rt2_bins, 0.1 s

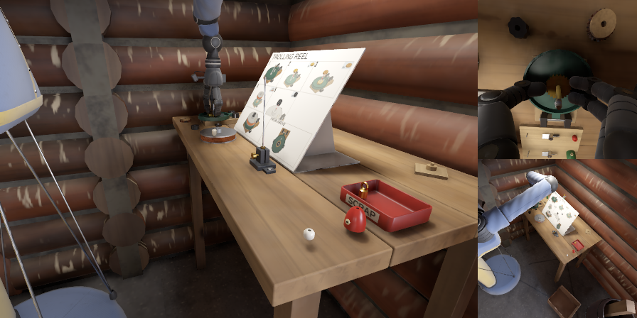R 712 209 878, -2 0 -100, 5 100 0, 37, tips 0 -30 159, 15 29 161, -15 30 160. Base. Camera 404 -792 1083, 36 86 -36, 92 -38 0

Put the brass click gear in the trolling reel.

0 128 128 128 128 128 128 196 128 124 129 128 131 129 128 131 129 128 128 128
